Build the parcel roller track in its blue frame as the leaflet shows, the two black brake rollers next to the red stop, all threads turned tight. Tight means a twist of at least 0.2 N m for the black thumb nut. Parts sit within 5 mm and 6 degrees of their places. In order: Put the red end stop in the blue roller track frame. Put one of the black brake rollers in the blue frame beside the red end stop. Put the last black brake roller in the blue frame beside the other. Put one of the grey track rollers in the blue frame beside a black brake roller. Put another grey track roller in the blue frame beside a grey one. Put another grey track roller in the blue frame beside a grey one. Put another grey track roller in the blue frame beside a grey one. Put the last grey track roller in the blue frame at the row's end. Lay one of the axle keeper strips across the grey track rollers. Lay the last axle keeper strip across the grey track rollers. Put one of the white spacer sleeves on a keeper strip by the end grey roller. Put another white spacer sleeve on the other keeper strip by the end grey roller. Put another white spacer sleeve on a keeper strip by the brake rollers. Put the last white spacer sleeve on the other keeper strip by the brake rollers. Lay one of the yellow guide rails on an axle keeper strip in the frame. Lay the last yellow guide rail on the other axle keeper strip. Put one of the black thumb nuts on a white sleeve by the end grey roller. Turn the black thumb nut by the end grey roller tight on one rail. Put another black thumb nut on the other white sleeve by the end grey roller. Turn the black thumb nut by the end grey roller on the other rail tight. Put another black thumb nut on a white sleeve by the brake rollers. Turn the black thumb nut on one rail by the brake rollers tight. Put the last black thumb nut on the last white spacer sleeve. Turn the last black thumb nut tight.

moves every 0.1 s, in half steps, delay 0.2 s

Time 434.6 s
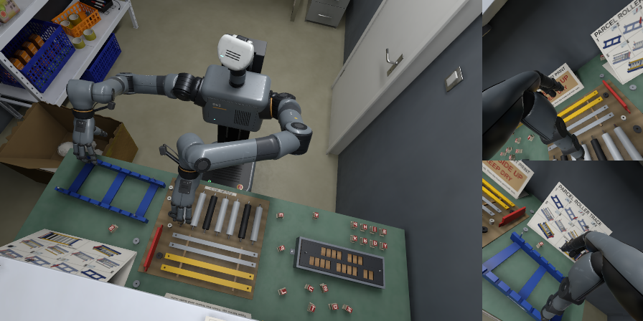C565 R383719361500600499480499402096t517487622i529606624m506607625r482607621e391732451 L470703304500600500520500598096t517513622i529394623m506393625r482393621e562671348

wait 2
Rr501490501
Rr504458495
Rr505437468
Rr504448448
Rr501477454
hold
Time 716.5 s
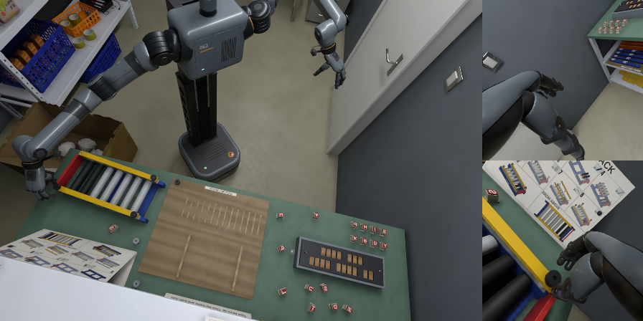C565 R323768334500600500494500400036t513518624i526570625m506572625r487540566e380709426 L626715457500600500417500555096t517513622i529394623m506393625r482393621e575648553

R527502553t503506499 L501502498
R493502539t500501500
R462500511 L500498498
R451500500
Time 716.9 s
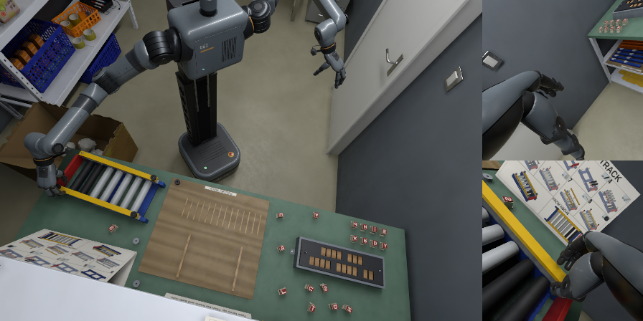C565 R332768339500600499494499400032t518523624i526571625m506572625r487540566e380712438 L626715458500600500416500555096t517513622i529394623m506393625r482393621e575648554

R450502506t499499500m500496499
R452502516m500494499 L496498499
R457500510
R479500474m500499500
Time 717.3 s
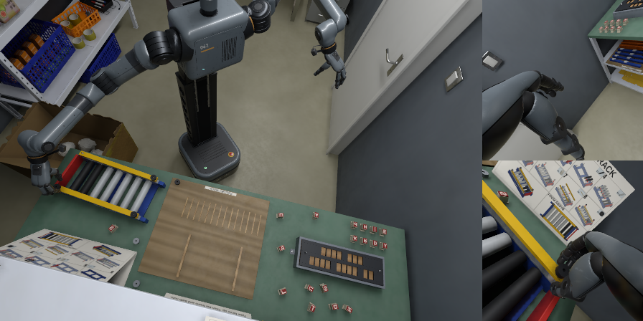C565 R325768339501600499494499400034t517522624i526573625m506574625r487540566e379710433 L626715458500600500416500555096t517513622i529394623m506393625r482393621e575648554

R505500443i499493499m500501500 L500500502
R528498456i500498499 L502502500
R542500486
R545500497i500501500
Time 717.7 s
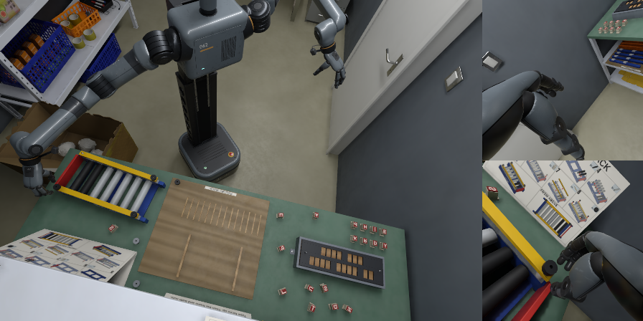C565 R320768335501600499494499400033t517522624i526571625m506571625r487540566e379707423 L625714458500600500417501555096t517513622i529394623m506393625r482393621e575648553

R546498501t505505500 L501500506
R544500528 L503500503
R529502551t504506499
R492502537t500501500 L500500498
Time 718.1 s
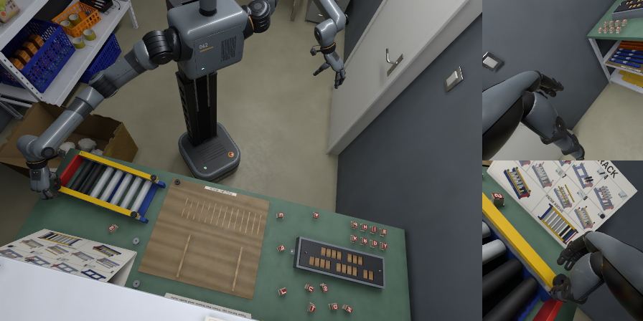C565 R328768334500600499493499400037t515518624i526571624m506571625r487540566e380710430 L625715458500600500417501555096t517513622i529394623m506393625r482393621e575648553

R462498513 L498498499
R453500501
R450504506m500496499
R450502516m500494499 L498500499
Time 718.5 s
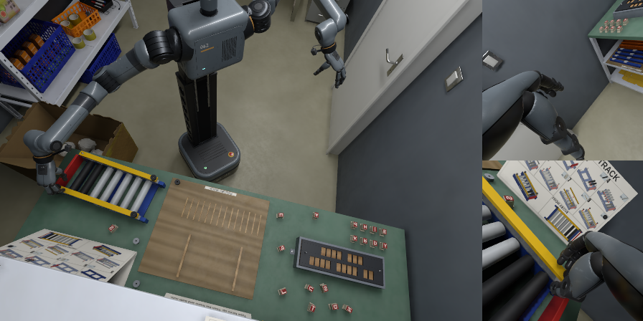C565 R330768340500600499494499400034t517523624i526571625m506575625r487540566e380712436 L626715458500600500416500555096t517513622i529394623m506393625r482393621e575648554

R457498510 L498500500
R479500474m500499500
R507500443i499493499m500501500
R530498456i500497500 L502500500
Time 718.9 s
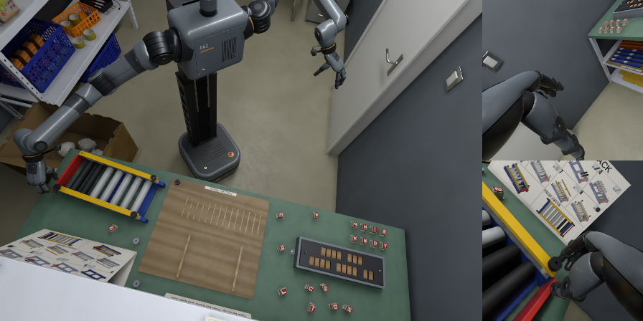C565 R320768341501600499494499400035t517522624i526577625m506571624r487540566e378708430 L626715457500600500416500555096t517513622i529394623m506393625r482393621e575648553

R540500486i500499500
R544500496i500501500 L501500504
R543500490 L502500508
R530500487t505507499
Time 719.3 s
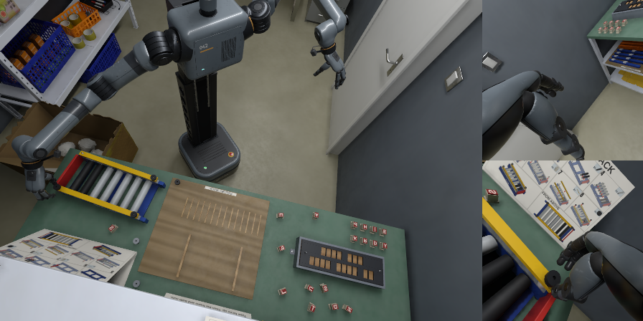C565 R323768334500600500493500400036t513518624i526570625m506571625r487540566e379708426 L625714457500600500417500555096t517513622i529394623m506393625r482393621e575648553

Rt504508499 L501502498
hold
R496500501t499500500 L497500497
R495498505
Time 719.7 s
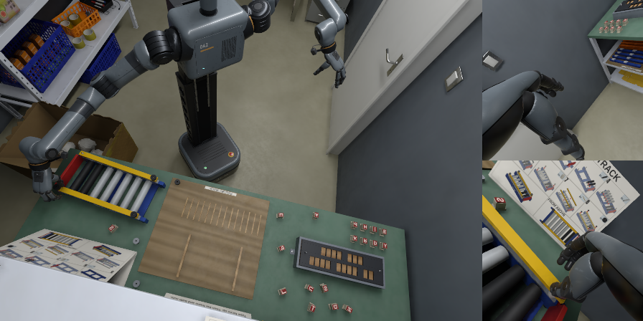C565 R330768332500600499494499400032t518523623i526571624m506571625r487540566e380711428 L626715458500600500416500555096t517513622i529394623m506393625r482393621e575648554

Rt499498500
R503500514t498498500 L502500500
R513502544t498498500
R513502563t499499500 L500500498
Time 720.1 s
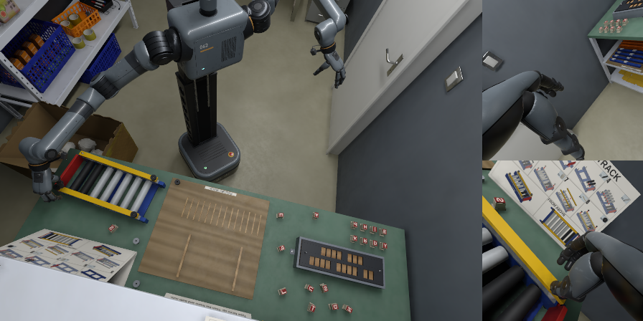C565 R329768332501600499494499400031t518523623i526571624m506571625r487540566e380710428 L626715458500600500416500555096t517513622i529394623m506393625r482393621e575648554

R491500541
R471498507
R456500498m500494499 L500500500
R453502503m500492498
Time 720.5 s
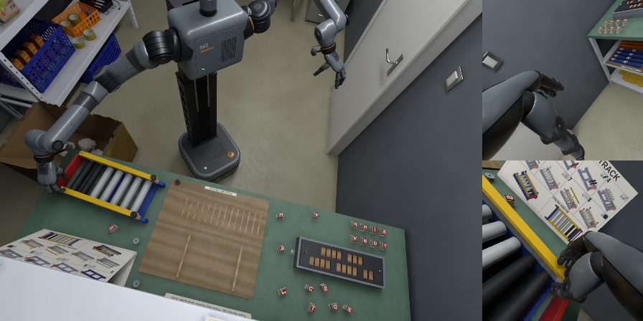C565 R331768340500600499494499400036t516522623i526571624m506577626r487540566e380712438 L626715458500600500417500555096t517513622i529394623m506393625r482393621e575648553

R452502514m500492498 L496498499
R457500510m500494498
R481500472i499493499m500500501 L499498504
R509500442i499492499m500502501
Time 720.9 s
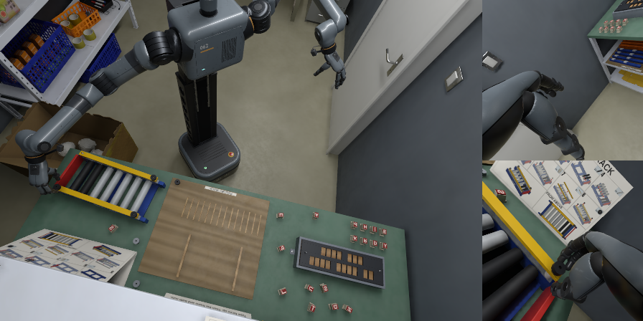C565 R322768340501600499494499400035t516522623i526577625m506570624r487540566e379709432 L626715457500600500416500555096t517513622i529394623m506393625r482393621e575648553

R530498456i500498500m500503501 L502500500
R542500486 L502502500
R544500496t502502500i500502500e498514535
R545500499t505505500i500501500 L501500506
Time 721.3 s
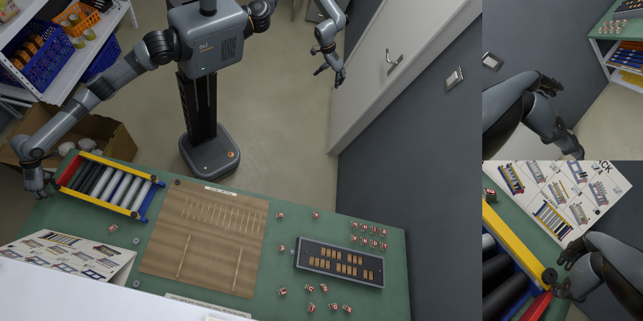C565 R322768334500600499494499400034t515520623i526570624m506571625r487540566e379707424 L625714457500600500417500555096t517513622i529394623m506393625r482393621e575648553

R542500529t506507500
R527502553t504506500
R493500539t500501500
R464500511 L498498499
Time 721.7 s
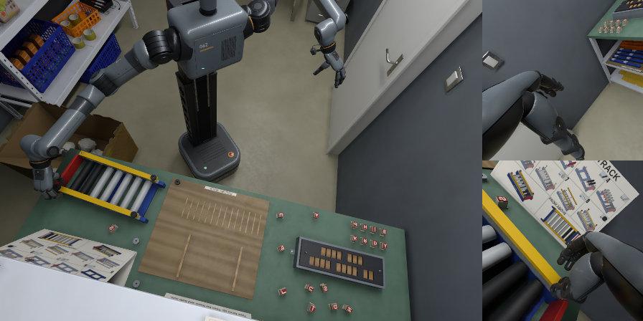C565 R331768336500600499494499400033t517521623i526571624m506572625r487540566e379711434 L626715458500600500417500555096t517513622i529394623m506393625r482393621e575648554

R451500500
R448502506t499499500m500495499
R450502516 L498500499
R457500510m500496499 L498500500
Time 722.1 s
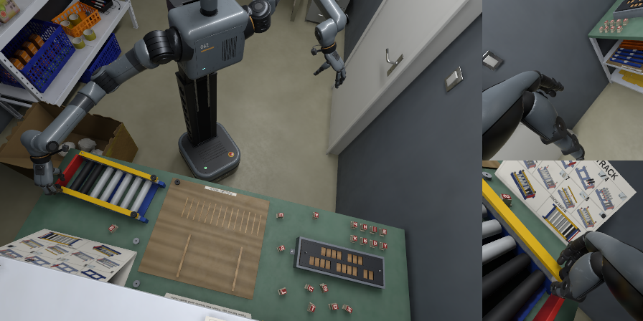C565 R327768339500600499494499400034t517523623i526571624m506576626r487540566e379710435 L626715458500600500416500555096t517513622i529394623m506393625r482393621e575648554

R481500474i499494499m500500499
R509500442i499493499m500501500
R530498456i500498500 L502500501
R540500486
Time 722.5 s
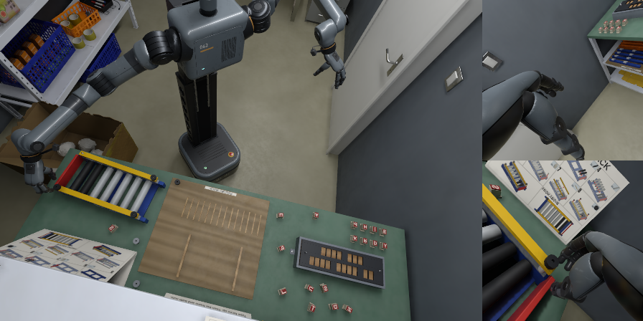C565 R319768339501600499494499400033t517522623i526573625m506570624r487540566e378707427 L625715457500600500417500555096t517513622i529394623m506393625r482393621e575648553

R544500496 L501500504
R545500499t505505500i500501500 L501500506
R544500528
R527502553t503506500 L501502498
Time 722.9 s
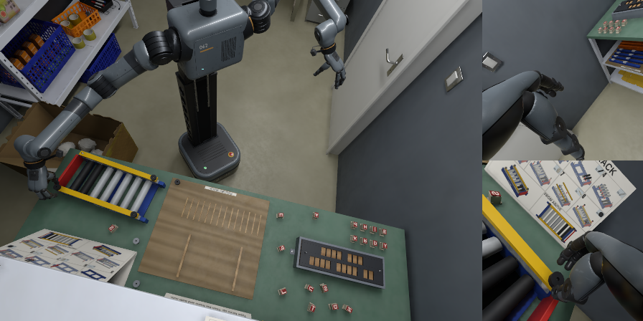C565 R326768334500600500493500400038t513517624i526571625m506572625r487540566e379709428 L625714457500600500417500555096t517513622i529394623m506393625r482393621e575648553

R491500539t500501500
R462498511 L498498500
R451500500t499499500
R450504506m500495499 L497498495
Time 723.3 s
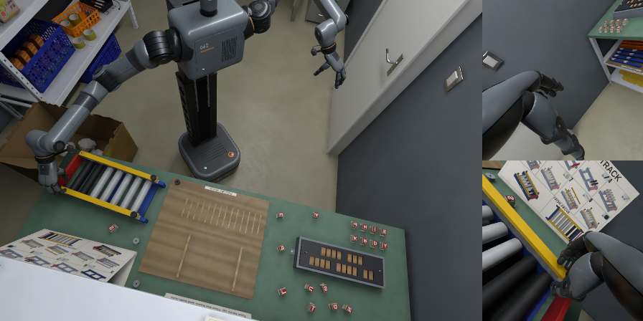C565 R331768340500600499494499400033t518523624i526572624m506573625r487540566e379712439 L626715458500600500416500555096t517513622i529394623m506393625r482393621e575648554

R452502516m500494499 L497500497
R457500510i500498500m500496499
R479500474i499494500m500499500
R507500443i499493499m500501500
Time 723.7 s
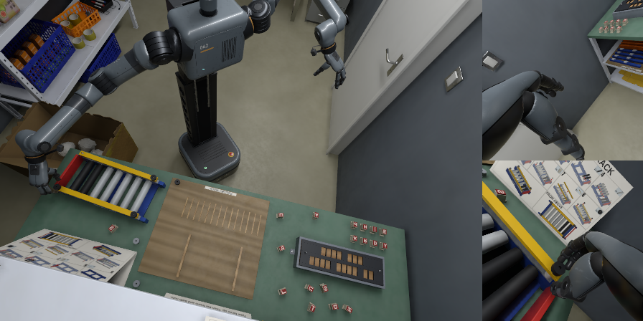C565 R323768340501600499494499400035t517523624i526577625m506572625r487540566e378709432 L626715457500600500416500555096t517513622i529394623m506393625r482393621e575648553

R528498456i500497500 L500500500
R540500486i500500499
R546500495i500501500 L501500504
R547500499t505504500
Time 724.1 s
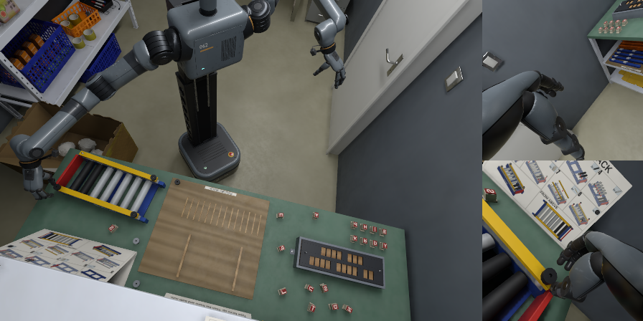C565 R322768334501600499494499400034t515521624i526570624m506571625r487540566e379707424 L625715457500600500417500555096t517513622i529394623m506393625r482393621e575648553

R544500528t506506500e498516566 L503500503
R527500553t503506499e495510581
R493500539t500501500 L501500498
R462500513 L498500499
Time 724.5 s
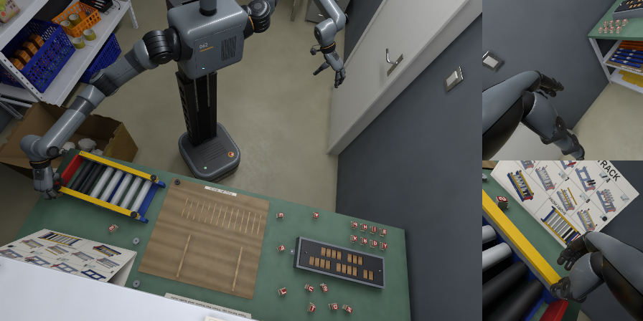C565 R331768335500600499494499400034t517521624i526571624m506571625r487540566e379711434 L626715458500600500416500555096t517513622i529394623m506393625r482393621e575648554

R451502502t499499500
R446502505 L497498495
R447504517m500495499 L495496497
R457500510m500496499 L498498500
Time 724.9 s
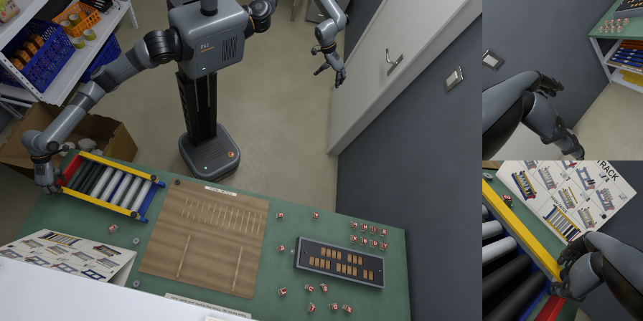C565 R328768339500600499495499400035t517522624i526571624m506576625r487540566e379710435 L626715458500600500416500555096t517513622i529394623m506393625r482393621e575647554

R481498474i499494500m500499500
R507498445i499493499
R530498456i500498500m500501500 L502500501
R540502486
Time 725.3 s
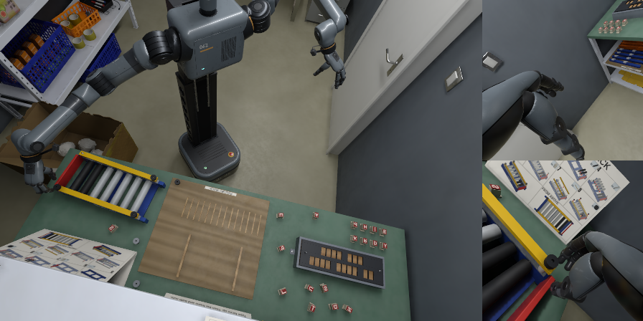C565 R319768339501600499494499400033t517522623i526573625m506571624r487540566e378707427 L625714457500600500417501555096t517513622i529394623m506393625r482393621e576647553

R546500493i500501500 L499500504
R537498493t504504500
R516498508t506507500 L503502503
R491502523t504508500
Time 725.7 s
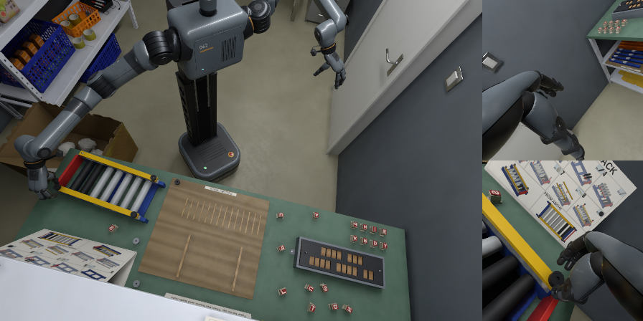C565 R325768334500600500493500400038t512517624i526571625m506572624r487540566e379708428 L625714457500600500417500555096t517513622i529394623m506393625r482393621e575647553

R486504520
R489502513t499500500 L498498499e502506500
R494500508 L498498499e504508499
hold
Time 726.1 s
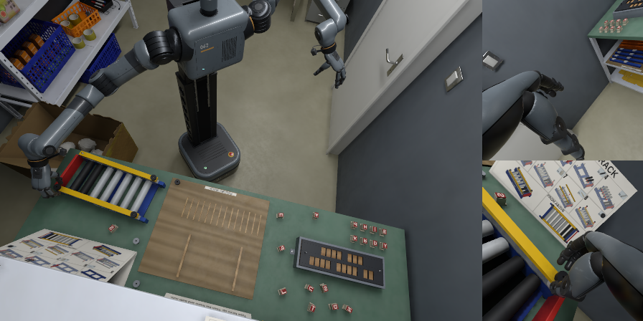C565 R327768336500600499494499400031t519524624i526571624m506572624r487540566e379709431 L626715458500600500416500555096t517513622i529394623m506393625r482393621e574647554

hold
hold
R513498503
R527496508498500500500
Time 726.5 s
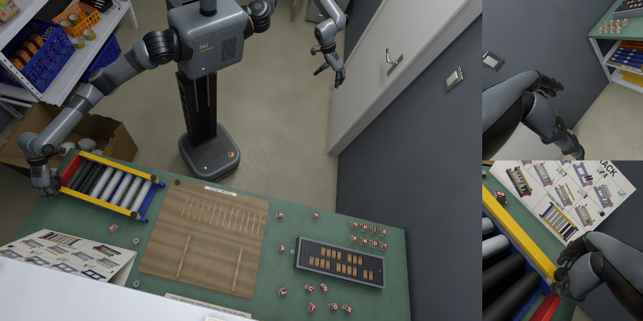C565 R326768337500600499494499400032t517523624i526571625m506572624r487540566e379709432 L626715458500600500416500555096t517513622i529394623m506393625r482393621e575648554

R532496521
R525498529
R498500517
R469502501m500495499 L500500500
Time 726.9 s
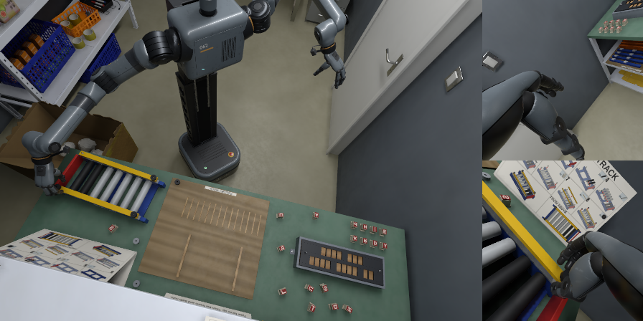C565 R330768339500600498494498400033t517523624i526571625m506573625r487540566e379711438 L625715458500600500417500555096t517513622i529394623m506393625r482393621e575648554

R454502497m500493499
R450502504m500492499
R447502517m500491498 L496498499
R452500516m500493498 L496498501
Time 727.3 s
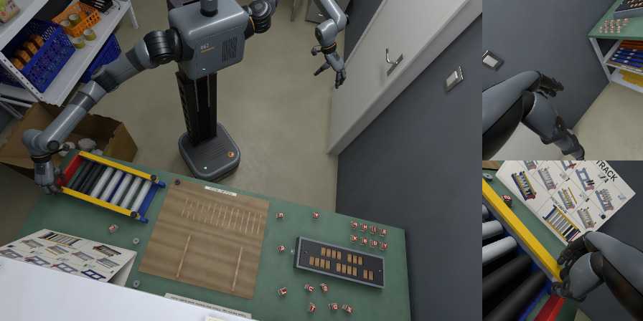C565 R328767339500600498495498400035t517523624i526571625m506577625r487540566e379710436 L626715458500600500416500555096t517513622i529394623m506393625r482393621e575648554

R473500482502502501500i499493500m500499500
R503500444i499491499m500503501
R527498450500500502500 L502500501
R540500480i500499500
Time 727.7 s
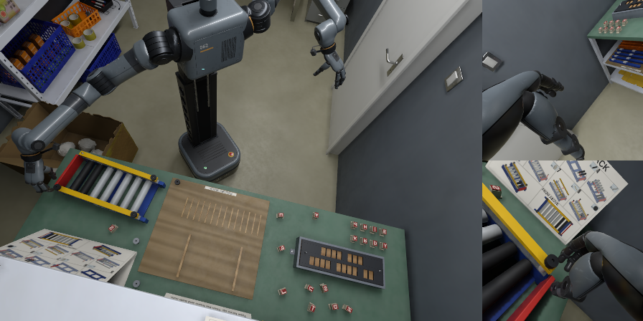C565 R319768340501600499493499400032t517522624i526574625m506568624r487540566e378707429 L625715457500600500417500555096t517513622i529394623m506393625r482393621e575648553

R542500496t501500500i500501500 L501500504
R547500497e499512531
R545498524t506505500i500501500 L503502503
R535500551
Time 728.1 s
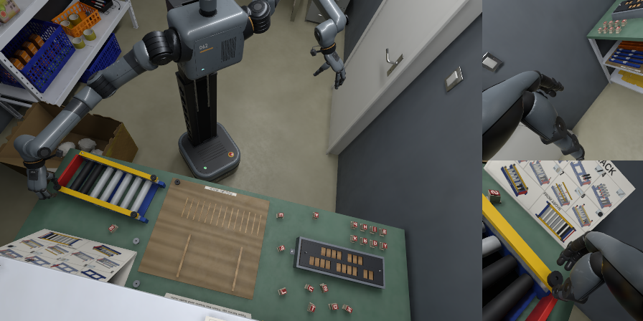C565 R325768334500600500493500400036t513518624i526570625m506571625r487540566e379709429 L625714457500600500417500555096t517513622i529394623m506393625r482393621e575648553

R500502543t501502500
R465500517t499500500 L498498499
R451500502 L497498497
R444500505 L497498495
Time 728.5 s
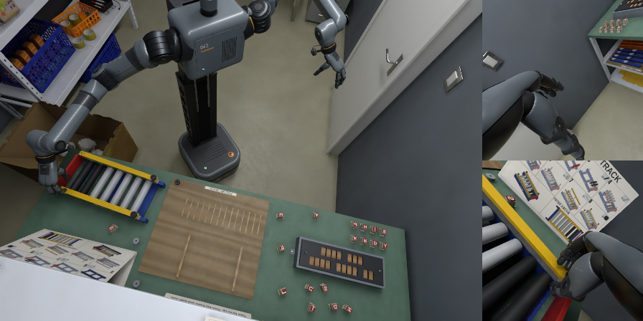C565 R332768340499600499494499400033t518522624i526571625m506572625r487540566e379711440 L626715458500600500416500555096t517513622i529394623m506393625r482393621e575648554

R442504516 L493496496
R453504520m500494498
R490502502m500498499 L499500502
R530502480i499490499m500500499 L501500504
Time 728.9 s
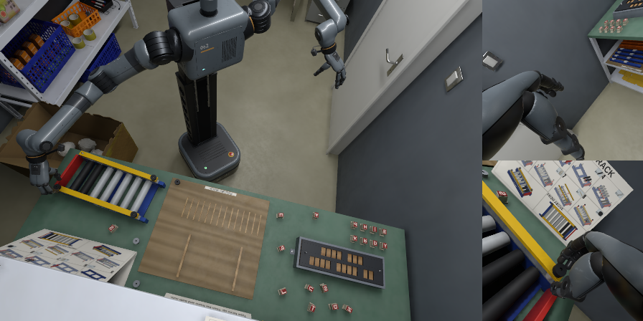C565 R323767340500600498495498400036t517522624i526577625m506573625r487540566e378708434 L626715457500600500416500555096t517513622i529394623m506393625r482393621e575648554

R538502477i499490499m500501501 L503502505
R531502484i499491499
R519498491 L508504506
Ri500496499
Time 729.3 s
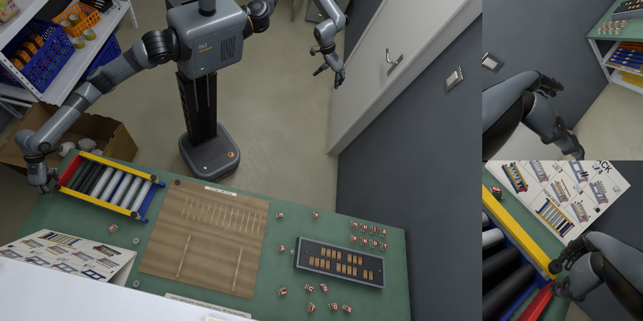C565 R323768339500600499493499400034t517522624i526574625m506571624r487540566e378709433 L625714457501600500417501555096t517513622i529394623m506393625r482393621e576648553

Ri500501500
R495502503i500504501 L496496499
R499500502 L497498497
R511498503i500503500 L501500496
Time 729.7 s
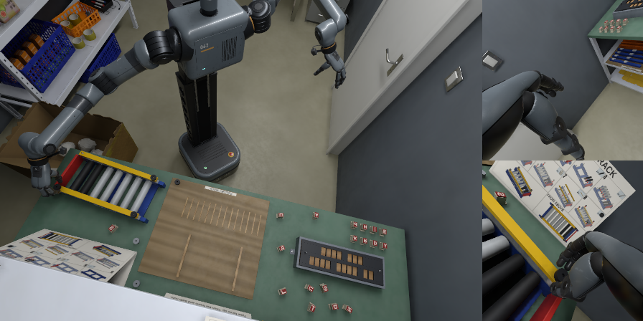C565 R326768337500600499493499400030t517522624i525567624m506572625r487540566e378709433 L626715458500600500417500555096t517513622i529394623m506393625r482393621e575648554

R524496506
R529498520
R523500527500500498500
R498502517m500498499
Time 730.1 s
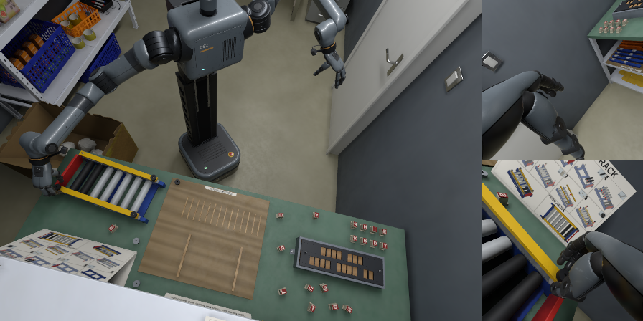C565 R328768338500600499494499400033t517522624i526571625m506572625r487540566e378710435 L626715458500600500417500555096t517513622i529394623m506393625r482393621e575648554

R469502501m500496498
R454502499m500494498
R444500505m500494498 L495500497
R442504516 L491496498
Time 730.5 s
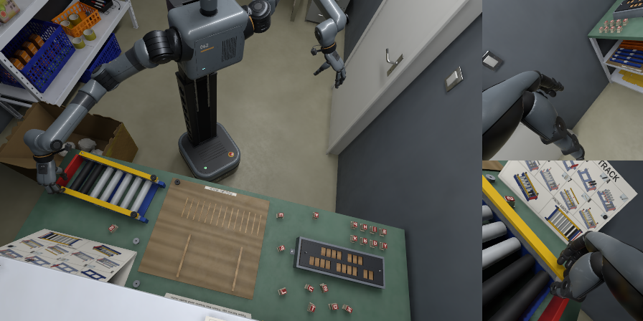C565 R330768340501600498495499400034t517522624i526572624m506575625r487540566e379710438 L626715458500600500416500555096t517513622i529394623m506393625r482393621e575648554

R448502517m500493499
R475500481500502502500i499492500m500499501
R505498443i499492499m500502501
R529496448i500497500 L504502501
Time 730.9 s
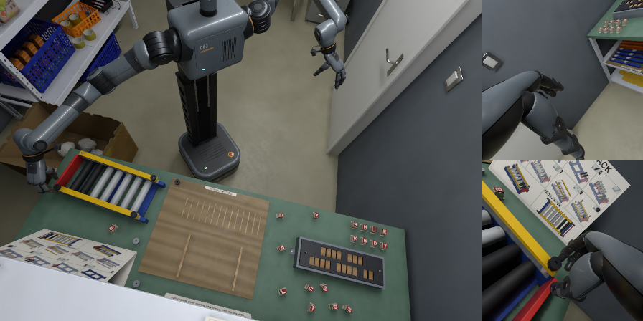C565 R320768341501600499494499400034t517522624i526577625m506569623r487540566e378707432 L625714457500600500417500555096t517513622i529394623m506393625r482393621e575648553

R542498478i500501500m500502500 L504502501
R544500494
R545500497i500501500
R545500524t508505500 L503502503
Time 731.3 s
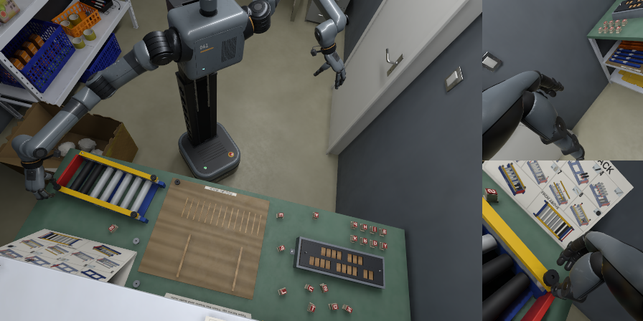C565 R323768334499600499493499400034t513520624i526570625m506571624r487540566e379707427 L626715457500600500417500555096t517513622i529394623m506393625r482393621e575648553

R535498551t505507499e495510581 L506504499
R502500543t502502500 L503502497
R466500514t499500500 L498498499
R451502502 L495498497
